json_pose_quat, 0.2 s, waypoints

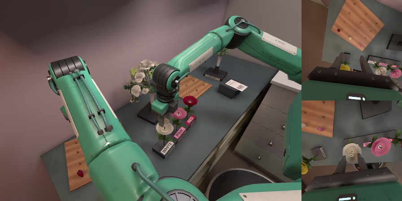R 553 172 206, 0 -1 -100, -10 -99 1, 35. L 708 386 284, 1 -1 -100, -7 -100 1, 53. Base. Camera 350 553 687, 44 -62 -65, -83 -56 -3
{"right": {"position": [0.553, 0.172, 0.206], "rotation": [0.003, 0.999, -0.051, 0.001], "gripper": 0.035}, "left": {"position": [0.708, 0.386, 0.284], "rotation": [0.004, 0.999, -0.034, 0.004], "gripper": 0.053}, "base": [0.000, 0.000, 0.000]}

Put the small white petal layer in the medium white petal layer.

{"right": {"position": [0.554, 0.171, 0.206], "gripper": 0.031}}
